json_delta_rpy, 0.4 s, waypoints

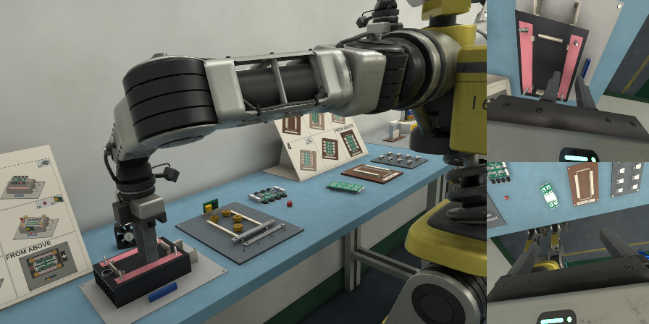R 298 -286 362, 0 0 -100, 0 -100 0, 110. L 369 457 78, 0 0 -100, -100 2 0, 28. Base. Camera -232 709 428, 73 -62 -28, -66 -75 -7

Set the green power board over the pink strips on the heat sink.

{"left": {"position": {"x": 14.1, "y": -43.5, "z": 24.2}, "rotation": {"roll": 0.0, "pitch": -0.1, "yaw": -0.5}, "grip": 0.95}, "base": {"forward": 0.1, "left": 0.0, "turn_left": 0.0}}
